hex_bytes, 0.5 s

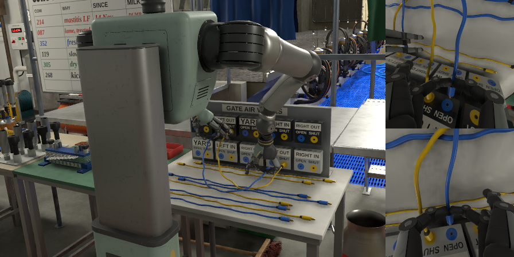R 263 632 1540, 3 96 29, -86 -12 49, 1, tips 0 -11 129, 23 72 147, 0 7 132, -23 73 147. L 59 510 1657, 39 91 10, -83 31 46, 0, tips 0 15 128, 23 -78 145, 0 -3 131, -23 -77 145. Base. Camera 668, -2 27 96, 100 6 0

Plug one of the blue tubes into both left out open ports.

6BF803822800800800FFF8008008008008237F38008008008008307F06AC7D783982682D871FFF800800800800800800800800800800800800800800800
